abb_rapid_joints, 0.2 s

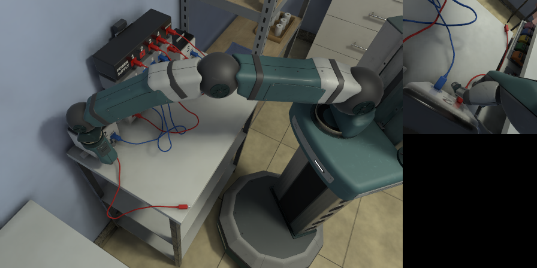R joints 14 75 45 60 -138, 713 -195 33, 34 -50 -80, -44 66 -60, 0, tips 62 51 110, 21 45 119, 6 40 64. Torso joints 714. Base. Camera 575 335 841, -20 -53 -82, -96 29 5
MoveAbsJ [13.8,74.9,44.6,60.2,-137.9], vmax, fine, tool0;
g_MoveTo 0.0;
Set_thumb [62.2,50.9,109.7];
Set_index [20.9,45.3,119.4];
Set_middle [5.6,40.0,63.9];
Set_torso [714.1];
Set_base [0.0,0.0,0.0];

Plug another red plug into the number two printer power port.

MoveAbsJ [13.9,74.5,45.1,60.0,-138.0], vmax, fine, tool0;
Set_thumb [62.0,50.5,109.4];
Set_index [20.9,43.2,119.4];
Set_middle [5.6,40.0,63.8];
